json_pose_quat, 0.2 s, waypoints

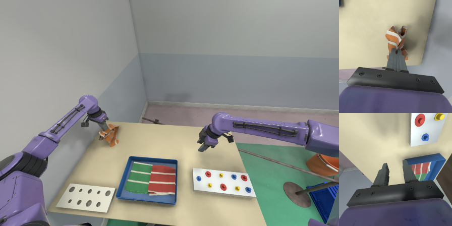R 461 -149 978, 1 25 -97, -100 3 0, 39. L 570 449 958, 0 0 -100, 29 96 0, 3. Base. Head 3 44. Camera 132 4 1536, 72 4 -70, 5 -100 0
{"right": {"position": [0.461, -0.149, 0.978], "rotation": [0.093, -0.689, 0.713, 0.088], "gripper": 0.039}, "left": {"position": [0.570, 0.449, 0.958], "rotation": [0.001, -0.144, -0.990, 0.001], "gripper": 0.003}, "base": [0.000, 0.000, 0.000], "head": [0.053, 0.769]}

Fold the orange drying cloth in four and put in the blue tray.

{"right": {"position": [0.460, -0.148, 0.978], "rotation": [0.086, -0.689, 0.714, 0.088]}, "left": {"position": [0.570, 0.450, 0.957], "rotation": [0.001, -0.145, -0.989, 0.001], "gripper": 0.001}, "base": [0.000, 0.000, -0.001], "head": [0.064, 0.770]}
